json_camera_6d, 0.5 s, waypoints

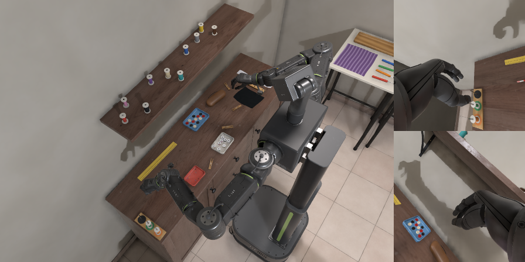R 205 -235 1733, -41 37 83, -86 -46 -22, 4, tips 12 31 105, 20 47 105, 5 48 105, -9 34 56, -18 33 50. L -212 273 1516, 0 56 83, 100 7 -4, 40, tips 12 -13 105, 20 -65 106, 6 -66 105, -8 -34 55, -18 -33 50. Base. Camera 1903, -7 -55 -83
{"right": {"position": [0.205, -0.235, 1.733], "rotation": [-0.296, 0.807, -0.511, -0.861, -0.456, -0.223], "gripper": 0.004, "thumb": [0.012, 0.031, 0.105], "index": [0.020, 0.047, 0.105], "middle": [0.005, 0.048, 0.105], "ring": [-0.009, 0.034, 0.056], "little": [-0.018, 0.033, 0.050]}, "left": {"position": [-0.212, 0.273, 1.516], "rotation": [0.085, -0.828, 0.555, 0.996, 0.073, -0.043], "gripper": 0.040, "thumb": [0.012, -0.013, 0.105], "index": [0.020, -0.065, 0.106], "middle": [0.006, -0.066, 0.105], "ring": [-0.008, -0.034, 0.055], "little": [-0.018, -0.033, 0.050]}, "base": [0.000, 0.000, 0.000]}

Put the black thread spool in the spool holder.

{"right": {"position": [0.205, -0.235, 1.733], "rotation": [-0.296, 0.808, -0.510, -0.861, -0.456, -0.224], "gripper": 0.004, "thumb": [0.013, 0.031, 0.104], "index": [0.020, 0.048, 0.106], "middle": [0.005, 0.048, 0.105], "ring": [-0.009, 0.034, 0.056], "little": [-0.017, 0.033, 0.050]}, "left": {"position": [-0.163, 0.091, 1.421], "rotation": [0.476, -0.752, 0.456, 0.877, 0.365, -0.313], "gripper": 0.040, "thumb": [0.013, -0.013, 0.105], "index": [0.020, -0.065, 0.106], "middle": [0.006, -0.066, 0.105], "ring": [-0.008, -0.034, 0.056], "little": [-0.017, -0.033, 0.050]}, "base": [0.000, 0.000, 0.000]}
